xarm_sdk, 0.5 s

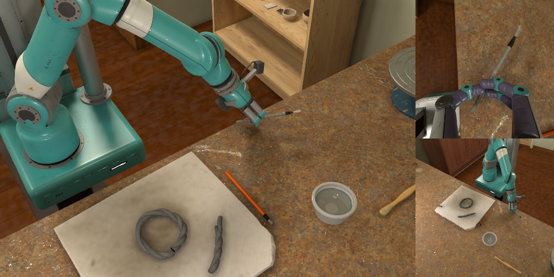R 342 411 30, 23 45 -87, 97 -2 25, 0, tips 0 -7 108, 10 0 107, -10 5 109. Camera 952 -73 791, -59 34 -73, 54 84 -4
arm.set_servo_cartesian([341.8, 411.3, 30.4, 164.1, -25.8, 95.9])
arm.set_gripper_position(0)
arm.move_thumb(0.0, -7.1, 107.9)
arm.move_index(9.7, 0.4, 107.5)
arm.move_middle(-9.7, 5.5, 109.4)

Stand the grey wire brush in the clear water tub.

arm.set_servo_cartesian([341.7, 411.4, 46.7, 164.1, -25.8, 95.9])
arm.set_gripper_position(2)
arm.move_thumb(0.0, -3.1, 105.5)
arm.move_index(9.7, -0.5, 106.9)
arm.move_middle(-9.7, -0.7, 106.0)
